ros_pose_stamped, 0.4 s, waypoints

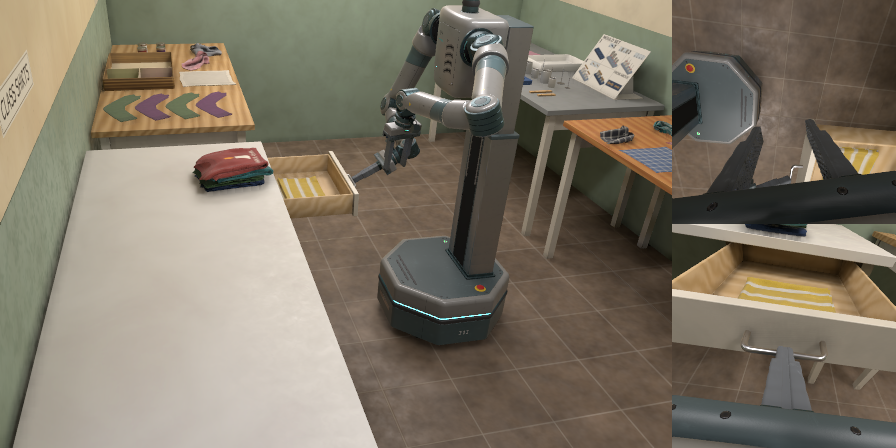R 439 -46 708, 88 1 -48, 1 -100 0, 0. L 386 265 907, 5 -17 -98, 96 27 0, 61. Base. Camera 1102 2227 1805, -22 -85 -49, -97 23 4
right_pose: {position: {x: 0.4390, y: -0.0456, z: 0.7080}, orientation: {x: -0.859, y: -0.005, z: -0.511, w: 0.005}}
right_gripper: {position: 0.0000}
left_pose: {position: {x: 0.3855, y: 0.2654, z: 0.9065}, orientation: {x: 0.602, y: 0.794, z: -0.053, w: 0.070}}
left_gripper: {position: 0.0607}
base: {forward: 0.0000, left: 0.0000, turn_left: 0.000}

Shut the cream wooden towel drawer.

right_pose: {position: {x: 0.4979, y: -0.0454, z: 0.7081}, orientation: {x: -0.858, y: -0.011, z: -0.514, w: 0.005}}
left_pose: {position: {x: 0.3856, y: 0.2654, z: 0.9064}, orientation: {x: 0.601, y: 0.794, z: -0.055, w: 0.070}}
base: {forward: 0.0001, left: -0.0001, turn_left: 0.000}
